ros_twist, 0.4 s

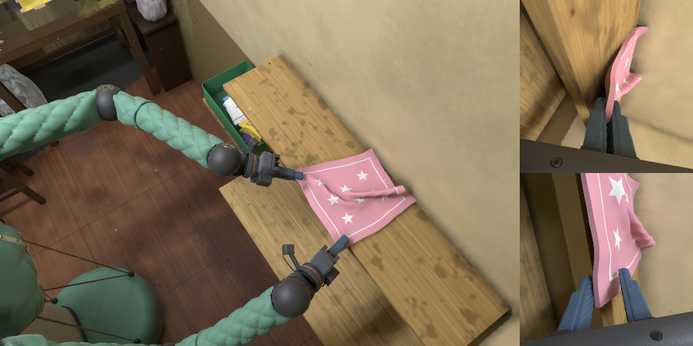R 899 -446 1120, 93 20 -31, 30 7 95, 29. L 912 -234 1141, 74 -60 -31, 24 -20 95, 3. Base. Camera 595 -554 2079, 23 37 -90, 83 -55 -2

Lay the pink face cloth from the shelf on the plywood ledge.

right_twist: {linear: {x: -0.005, y: -0.002, z: 0.006}, angular: {x: 0.00, y: 0.00, z: 0.00}}
right_gripper: {position: 0.016}
left_twist: {linear: {x: 0.000, y: 0.000, z: 0.000}, angular: {x: 0.00, y: 0.00, z: 0.00}}
left_gripper: {position: 0.003}
cmd_vel: {linear: {x: 0.000, y: 0.000}, angular: {z: 0.000}}
